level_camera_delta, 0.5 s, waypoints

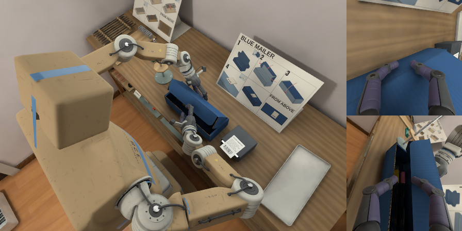R -53 908 499, -13 45 88, 52 -73 45, 29, tips 0 -22 146, 0 24 145. L 41 964 607, 42 82 -39, 45 -56 -70, 25, tips 0 21 146, 0 -20 147. Base. Camera 1029, -11 88 46, 99 12 0

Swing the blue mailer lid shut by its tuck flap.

R501431501465499539528t500489500i500516501 L499500499500500500501t500501501i500500500 B500500500
